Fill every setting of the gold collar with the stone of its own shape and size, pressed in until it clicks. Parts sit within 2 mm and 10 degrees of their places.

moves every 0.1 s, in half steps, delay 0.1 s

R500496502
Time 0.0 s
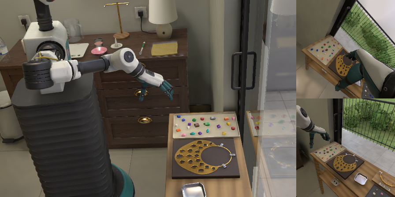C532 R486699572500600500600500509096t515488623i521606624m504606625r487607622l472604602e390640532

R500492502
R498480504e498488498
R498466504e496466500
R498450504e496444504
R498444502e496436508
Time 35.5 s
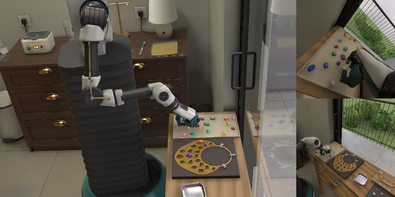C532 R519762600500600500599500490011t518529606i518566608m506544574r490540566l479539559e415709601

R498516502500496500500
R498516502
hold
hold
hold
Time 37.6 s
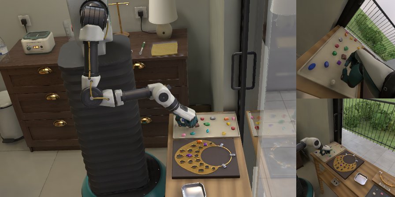C532 R519762600500600500600500492002t518533607i519556609m506544569r490540562l479539556e414709601

R546466432500512500500
R566482404500518500500m500500497r500501498l500501498
R575494386500522502500
R581498378500522500500
R571498392498520500500m500501499r499501499l500501499
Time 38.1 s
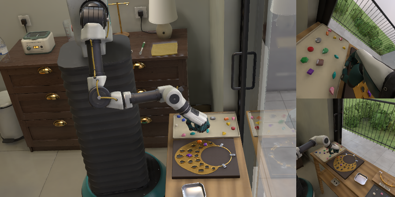C532 R532757580499600501598501479002t518533607i519556609m507544565r491541558l479540553e426703588

R554500420498514500500
R530504454498510500500
R512512482
R502514498
hold
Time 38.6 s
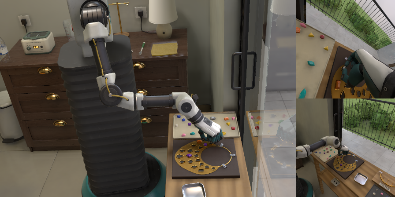C532 R541759565499600500595501470002t518533607i519556609m507545565r490541558l478541552e439701585

hold
hold
R498498500
R500500500500502500500
R500502500
R500502502
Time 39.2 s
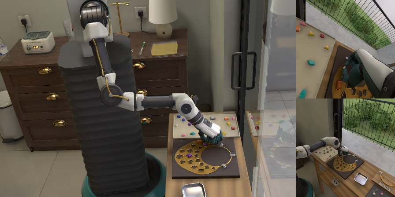C532 R541760565499600500595500469002t518533607i519556609m507545565r490541558l478541552e439701586

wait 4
R498498502
hold
hold
Rt500501499i501497498
Rt499500500i500499500
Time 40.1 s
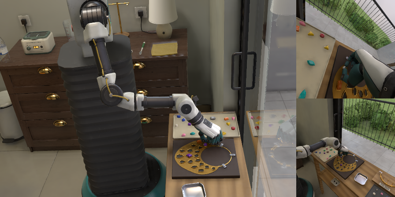C532 R541761565500600500595500469002t518533607i519556608m507545565r490541558l478541552e440701586

Rt500498500i500502500
Rt500495501i499505500
Rt500494501i499510500m500499502r500500502l500500502
Rt500498500i499507500m500499505l500500503
Rm500500506r500499506l501498505
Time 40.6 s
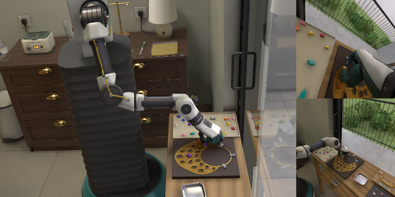C532 R541761565499600500595501469009t518529607i518561608m507544565r490541558l478541553e440701586

Rm500500506l501498504
R500492502m500500505r500499505
R500484502r500500502l500500502
R494480516500494500500r500500502l500500502
R488484542500482500500
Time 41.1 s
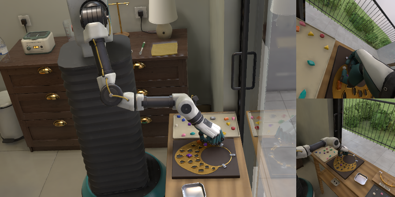C532 R541760565499600500595501469010t518529607i518565608m507544573r490540565l479539558e439701586

R478492576500464500500
R471496606500448500500
R465496624500438500500
R463496632500436500500
R465500630502436500500
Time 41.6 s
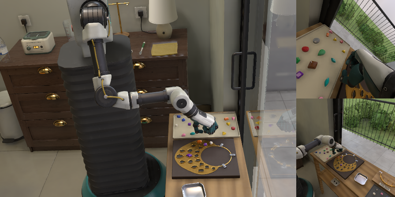C532 R536759583499600499600501500010t518529607i518565608m507544574r490540566l479539560e432703588

R463506632502434500500
R469512614502442500500
R476518590502456500500
R486518556500472500500
R494512526
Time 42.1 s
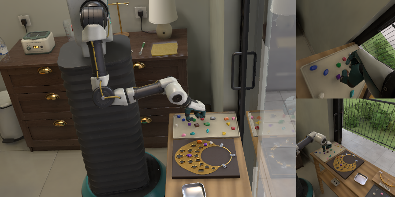C532 R528761611500600500589500546010t518529607i518565608m507544574r490540566l479539560e428709599

hold
hold
hold
hold
R498506500
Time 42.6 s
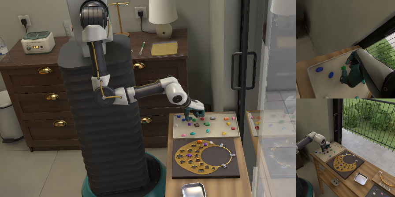C532 R527763614500600499586500551010t518529607i518565608m507544574r490540566l479539560e428710601

R498514500500502500500
R498514500
hold
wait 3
Rt500505500i501494500
hold
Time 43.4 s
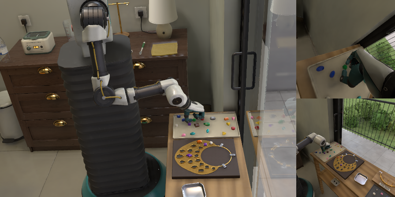C532 R527765614500600500586500550010t518529607i518565608m507544574r490540566l479539560e428710602

Ri501494499
Ri501494499
Rt500500498i500497498
Rt500502497i501496497m500500497r500500497l500500497
R500496502l501500497
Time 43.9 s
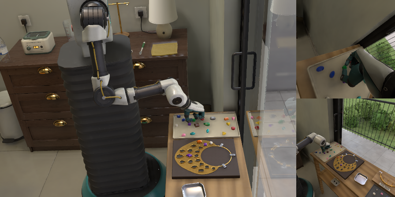C532 R527765614500600500586500550005t518532607i518559609m507544574r490540566l479539560e428710602

R500482502t500505498i501495498m500500497r500500497
R500466498t499503499m500500497r500500497l501501498
R498462472500496500500m500500497l500500498
R496466442500490500500m500500497r500500497l500500498
R496478404500484502500m500500497r500500497l500500498
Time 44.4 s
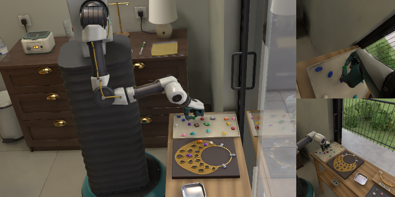C532 R527760612500600500586500551004t518532607i518559609m507544569r490540562l479540556e428709599

R495484378500480500500
R493492364500478500500t500504498m500500497r500501498l500501498
R493494362500478500500
R493496364502478500500
R493496366500478500500m500501500r500502499l500501499
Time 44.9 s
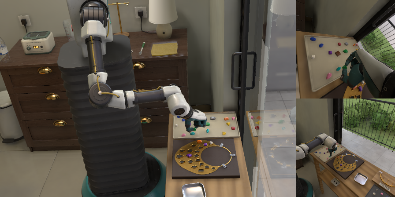C532 R525758584500600499577501564004t518532607i518559609m507544565r490541558l478541553e431690571

R493498368500478500500
R495498376500478500500
R496498400500482500500
R496500428500486500500
R496506462
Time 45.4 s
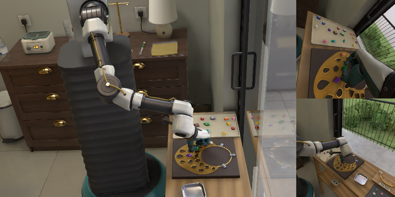C532 R524758553500600500564500576005t518532607i518559609m507545565r490542557l478541552e444681565

R496512486
hold
R496504504
hold
hold
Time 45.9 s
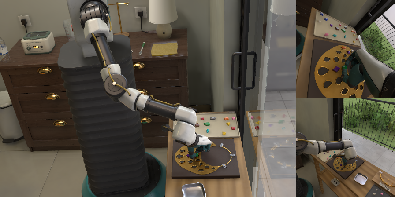C532 R524760547500600500562500579005t518532607i518559609m507545565r490542557l478541552e450681568

hold
hold
hold
R498494504
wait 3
R498498502
R498500502
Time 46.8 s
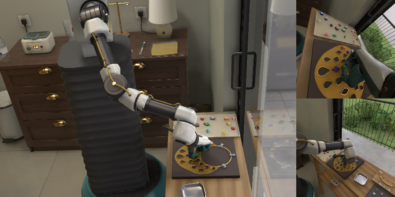C532 R524760547500600500562500578005t518532607i518559609m507545565r490542557l478541552e450681568

hold
hold
hold
Rt500503499i501496498
Rt500501499i500499499
Rt500499500i500501500
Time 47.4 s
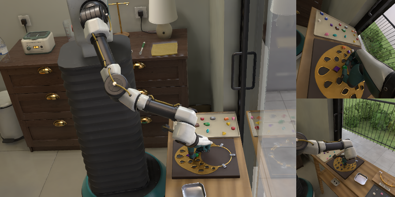C532 R524761547500600500562500578005t518532607i519559609m507545565r490542557l478541552e450682568

Rt500496500i499503500
Rt500496501i500503500
Rt500499500i500504500m500499504r500498502l500499501
R500494504i500502499m500499506r500499504l501498505
R500488502t499502499m500499507l500499504
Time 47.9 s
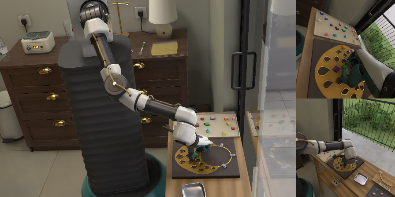C532 R524761547500600500562500578010t518529607i518563609m507544566r490542558l478541552e450682568

R498482508500498500500m500500505r500500502
R496482532500488500500m500500503r500500502l500500502
R496488566500474500500m500500502
R497494606500458500500r500500502
R497498630500446500500r500500502l500500502
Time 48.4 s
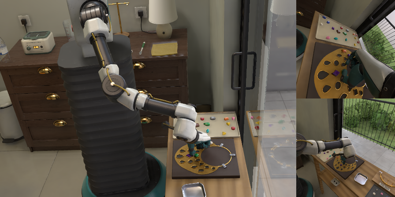C532 R524758553500600500556500583008t517531606i518564608m507543573r490541562l478540557e448682567

R497498646500440500500
R497502642500440500500r500500502
R499512616500452500500l501500501
R498522582500466500500r500499501
R498518540500482502500r500499501l501499501
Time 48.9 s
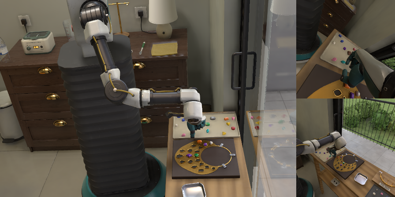C532 R523759584501600499514500599008t517531606i518564608m507543574r490541565l478540559e448693578

R498508516
hold
hold
hold
hold
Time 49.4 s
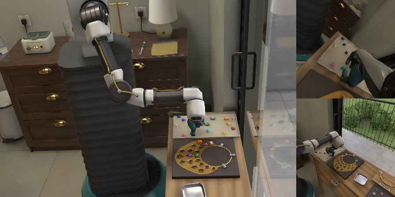C532 R523762589500600500506500600008t517531606i518564608m507543574r490540566l479539560e450696583

hold
R500498500
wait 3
R498506502500502498500
R496516500500504500500
R496514500500504500500
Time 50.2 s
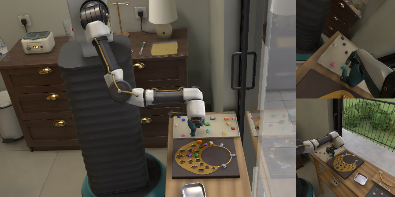C532 R523763589500600500506500600008t517531606i518564608m507543574r490540566l479539560e451696583

hold
R500498502
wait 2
Rt500505500i500495500
hold
Ri500495500
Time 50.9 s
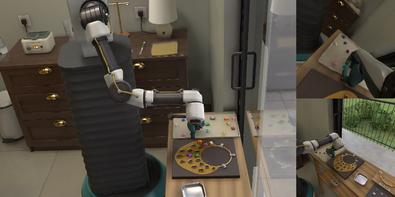C532 R523765588500600500508500600007t517532606i518563608m507543574r490540566l479539560e450696583

Ri500495500
Ri500495500
Rt500498499i500499499l500500499
Rt501501498i501498498m500500498r500500498l500500498
Rm500500497r500500497l501500497
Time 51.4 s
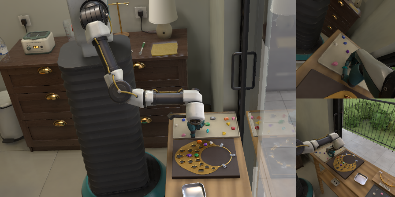C532 R523765588500600500508500600001t517534606i519557607m507543574r490540566l479539559e450696583

R500488502t501503499i501496499m500500497
R498472502t500503499m500500497r500500497l501500497
R498458488500504500500m500500497r500500497
R498456462500508500500t499504499i500496498m500500497l500500497
R498466428500514500500m500500497r500500497
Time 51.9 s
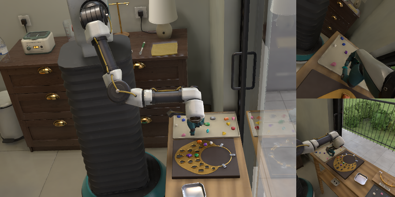C532 R523760587500600500509500600001t518534606i519557608m507544569r491540561l480539555e449695581

R496482396500518500500m500500497l500501498
R495494394500518500500
R498500414500516500500t501505498m500501498r499501499
R498504452500510500500
R498510482r499501499l500501499
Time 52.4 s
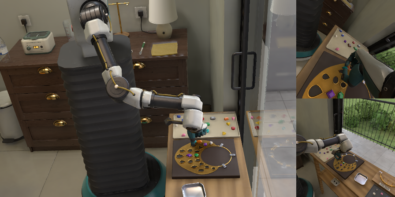C532 R522758565500600500523500597001t518534607i518557608m507544565r490540559l479540553e451686572

R498510498
R498506504
Rr500502499
hold
hold
R498498502500496500500
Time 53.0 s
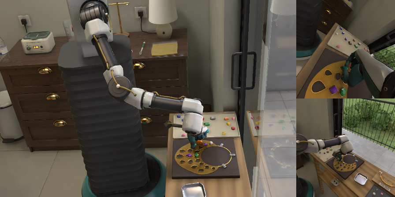C532 R522760564500600500523500597001t518534607i518557608m507545565r490542557l479541552e453686573

R498500504500494500500
R498500504500494500500
R498500502
R498500502
hold
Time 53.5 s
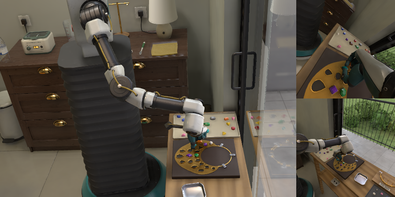C532 R522761564500600500520500598001t518534607i518557608m507545565r490542557l479541552e454687574

hold
hold
Rt500502499i501498499
Rt501500500i500499500
Rt500498500i500502500
Rt500495500i499505500
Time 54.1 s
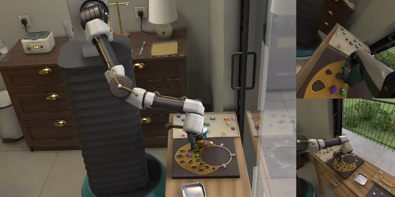C532 R522761564500600500520500598002t518534607i519557608m507545565r490542557l479541552e454687574

hold
Rt499499500i499504500m500499504r500499504l500499503
Rm500500506l500499504
Rm500500506l500499503
R498490502m499500505r500500502l500500502
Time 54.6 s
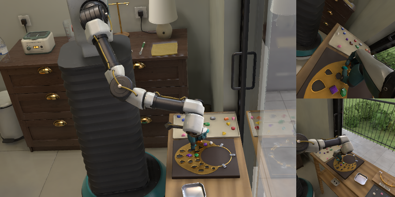C532 R522761564500600500520500598007t518531607i518562608m507544568r490541560l478540555e454687574

R498482502m499500502r500500502l500500502
R494480512500504500500m500500502
R486486534498510500500m500500502r500500502l500500502
R474492564498516500500r500500502
R462496590500524500500l501500501
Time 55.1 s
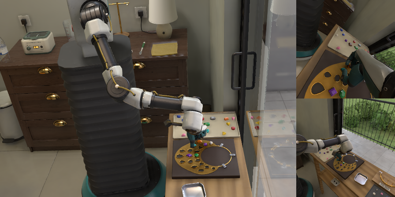C532 R522759566500600500523500597007t517531607i518563608m506544573r490541563l478540558e450686572

R457496606502528498500r500500501l501500501
R455498614502530500500r500499501
R457498614500528500500l500499501
R457504616500530500500r500499501
R462510600502526498500
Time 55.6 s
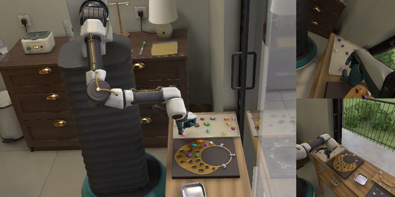C532 R512759590500600499543501590007t517531607i518563608m506544574r490541565l479539559e428686568

R470518576502520500500
R484518546500512500500
R492512522
hold
hold
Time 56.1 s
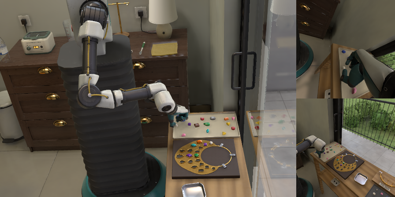C532 R505762606500600499556500583007t517531607i518563608m506544574r490540566l478539560e417695577

hold
hold
hold
R502498504
hold
hold
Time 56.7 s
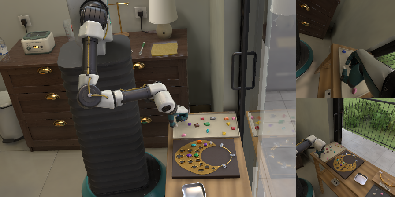C532 R506762606500600500556500583007t517531607i518563608m506544574r490540566l478539560e417695577

R502498502
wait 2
R500508500
R500516500
R498516500
R500506502500498500500
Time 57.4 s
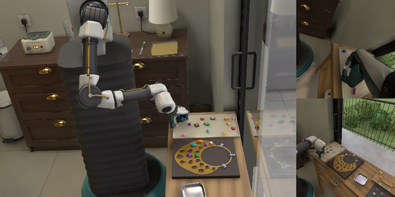C532 R506765606500600500556500583007t517531607i518563608m506544574r490540566l478539560e418696579

hold
hold
R500498502
Rt500505500i501494500
hold
Ri501494500
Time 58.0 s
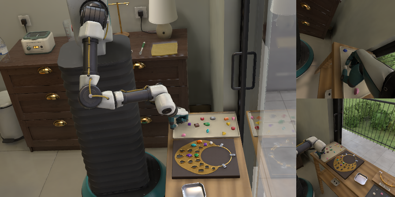C532 R506765606500600500555500583005t517532607i518562608m506544574r490540566l478539560e418696579

Rt501500500
Rt500499499i500497498l501500499
Rt501501498i501496497m500500497r500500497l501500497
R500490502
R500474502t501504498i501496499m500500497r500500497l501500497
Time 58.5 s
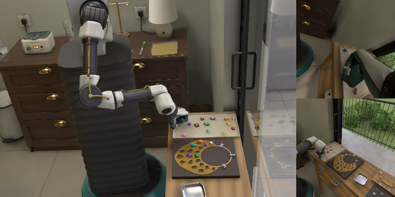C532 R506765606500600500555500583001t517534606i519557608m506544573r490540565l479539559e418696579

R508462486500508500500t500504498m500500497r500500497l501500497
R520464458500520500500m500500497
R534472422500536500500i500496498m500500497r500500497l500501498
R545482392500550500500t500504498m500500497
R555486372500560500500
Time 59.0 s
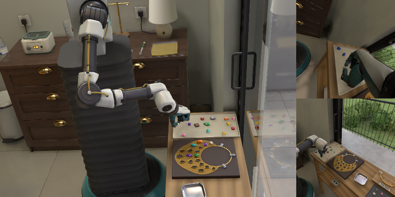C532 R509759599500600500565500576001t518534606i519556609m506544568r490540560l479539554e419688570

R559492364500564500500m500500497r500501498l500501499
R559496362500566500500
R557498366498564500500
R555498366498564500500m500501500r499501499l500501499
R557496366498564500500
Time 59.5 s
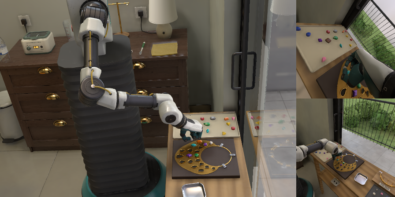C532 R522757566499600501594500534001t517534606i518556608m506544565r490541558l479541553e426680563

R557498364498566500500
R557502364498566500500
R549504382498556500500
R538504412498542500500
R522506452498526500500
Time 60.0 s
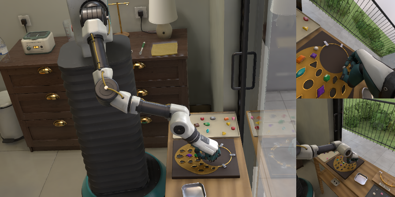C532 R536758533500600501598500483002t517534606i518556608m506545565r490542557l478541552e442686569

R510512482
R502512500
R498506506498500500500
hold
hold
